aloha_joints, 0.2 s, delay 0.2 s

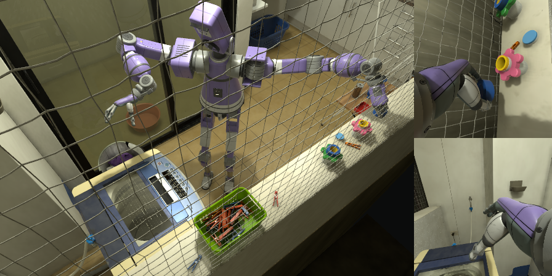R joints -15 114 27 128 34 -77 140, 494 -366 1289, 74 -1 -68, 35 -85 39, 96, tips 15 -12 123, 21 106 124, 4 106 125, -13 107 122. L joints 106 112 -64 66 82 -72 -58, 156 806 1264, -4 54 -84, -100 -6 1, 33, tips 14 -14 124, 15 -78 125, 6 -45 63, -10 -43 56. Torso joints 532. Base. Camera 1266 245 2300, -60 -16 -79, -22 97 -2
[1.857, 1.954, -1.113, 1.159, 1.423, -1.260, -1.009, 0.34, 0.014, -0.014, 0.124, 0.015, -0.078, 0.125, 0.006, -0.045, 0.063, -0.010, -0.043, 0.056, -0.258, 1.993, 0.479, 2.240, 0.597, -1.341, 2.444, 1.00, 0.015, -0.012, 0.123, 0.021, 0.106, 0.124, 0.004, 0.106, 0.125, -0.013, 0.107, 0.122, 0.532, 0.000, 0.000, 0.000]

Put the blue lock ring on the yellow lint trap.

[1.857, 2.004, -1.203, 1.411, 1.424, -1.217, -0.802, 0.18, 0.015, -0.032, 0.121, 0.017, -0.060, 0.122, 0.006, -0.045, 0.063, -0.010, -0.042, 0.056, -0.257, 1.993, 0.479, 2.240, 0.597, -1.340, 2.444, 1.00, 0.015, -0.012, 0.123, 0.021, 0.106, 0.124, 0.004, 0.106, 0.125, -0.013, 0.107, 0.122, 0.532, 0.000, 0.000, 0.000]
